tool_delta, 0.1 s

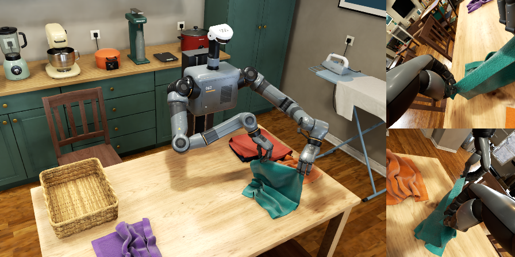R 389 973 1313, -1 100 -1, 86 0 -50, 1, tips 16 35 125, 24 52 125, 6 53 126, -13 49 122. L 557 971 1211, 1 100 -1, 53 0 85, 0, tips 18 -43 123, 25 -58 122, 6 -53 127, -13 -51 121. Base. Camera 1915, 2 53 85, 100 -3 0

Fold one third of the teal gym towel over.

R479490476500501491499t505537482i498480491m500486493r500499499 L510496476500500490500t504471484i500511496m500515492r500500500 B500500500
